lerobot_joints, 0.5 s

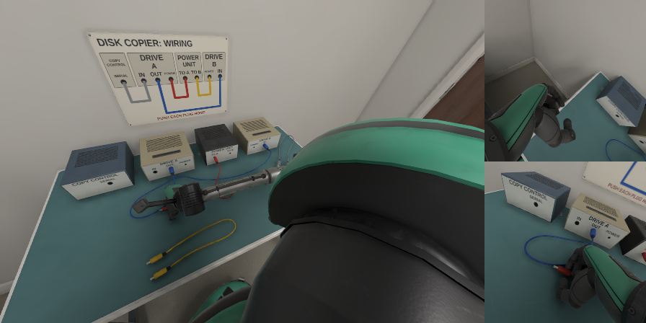R joints 31 55 -60 126 9 -72 99, 434 -141 -4, 13 28 -95, 91 -41 1, 9, tips 18 30 106, 18 65 108, 7 43 74, -10 41 66, -22 39 60. L joints 47 70 -41 118 67 -60 102, 520 203 182, 16 -75 -64, -74 -52 43, 15, tips 17 -25 106, 17 -68 108, 6 -43 74, -10 -40 66, -21 -39 59. Torso joints 259. Base. Head -50 40. Camera 101 -64 514, 42 -58 -70, -76 -65 8
{"right_j1.pos": 31.3, "right_j2.pos": 54.6, "right_j3.pos": -60.0, "right_j4.pos": 125.6, "right_j5.pos": 9.1, "right_j6.pos": -71.5, "right_j7.pos": 99.4, "right_grip.pos": 10, "right_thumb_x.pos": 17.7, "right_thumb_y.pos": 29.7, "right_thumb_z.pos": 106.2, "right_index_x.pos": 17.6, "right_index_y.pos": 64.5, "right_index_z.pos": 107.5, "right_middle_x.pos": 6.6, "right_middle_y.pos": 43.3, "right_middle_z.pos": 73.8, "right_ring_x.pos": -10.3, "right_ring_y.pos": 40.6, "right_ring_z.pos": 65.9, "right_little_x.pos": -21.7, "right_little_y.pos": 38.8, "right_little_z.pos": 59.8, "left_j1.pos": 47.0, "left_j2.pos": 69.9, "left_j3.pos": -41.0, "left_j4.pos": 117.9, "left_j5.pos": 67.3, "left_j6.pos": -59.8, "left_j7.pos": 101.9, "left_grip.pos": 16, "left_thumb_x.pos": 17.3, "left_thumb_y.pos": -25.4, "left_thumb_z.pos": 106.4, "left_index_x.pos": 17.1, "left_index_y.pos": -68.0, "left_index_z.pos": 107.7, "left_middle_x.pos": 6.5, "left_middle_y.pos": -43.1, "left_middle_z.pos": 73.7, "left_ring_x.pos": -10.1, "left_ring_y.pos": -40.1, "left_ring_z.pos": 65.8, "left_little_x.pos": -21.2, "left_little_y.pos": -38.9, "left_little_z.pos": 59.3, "t1.pos": 258.7, "forward.pos": 0.0, "left.pos": 0.0, "turn_left.pos": 0.0, "pan.pos": -49.6, "tilt.pos": 40.3}

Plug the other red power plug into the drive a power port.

{"right_j1.pos": 31.2, "right_j2.pos": 54.4, "right_j3.pos": -60.2, "right_j4.pos": 125.2, "right_j5.pos": 9.2, "right_j6.pos": -71.6, "right_j7.pos": 99.4, "right_grip.pos": 3, "right_thumb_x.pos": 17.1, "right_thumb_y.pos": 34.4, "right_thumb_z.pos": 106.4, "right_index_x.pos": 17.7, "right_index_y.pos": 61.8, "right_index_z.pos": 108.2, "right_middle_x.pos": 6.6, "right_middle_y.pos": 43.3, "right_middle_z.pos": 73.6, "right_ring_x.pos": -10.3, "right_ring_y.pos": 40.8, "right_ring_z.pos": 65.4, "right_little_x.pos": -21.5, "right_little_y.pos": 38.8, "right_little_z.pos": 59.8, "left_j1.pos": 47.0, "left_j2.pos": 69.9, "left_j3.pos": -41.0, "left_j4.pos": 117.8, "left_j5.pos": 67.4, "left_j6.pos": -59.9, "left_j7.pos": 101.9, "left_grip.pos": 16, "left_thumb_x.pos": 17.3, "left_thumb_y.pos": -24.5, "left_thumb_z.pos": 106.0, "left_index_x.pos": 17.0, "left_index_y.pos": -67.7, "left_index_z.pos": 107.6, "left_middle_x.pos": 6.5, "left_middle_y.pos": -43.2, "left_middle_z.pos": 73.8, "left_ring_x.pos": -10.2, "left_ring_y.pos": -40.0, "left_ring_z.pos": 65.8, "left_little_x.pos": -21.0, "left_little_y.pos": -39.5, "left_little_z.pos": 59.5, "t1.pos": 258.5, "forward.pos": 0.1, "left.pos": 0.0, "turn_left.pos": 0.0, "pan.pos": -49.5, "tilt.pos": 40.3}
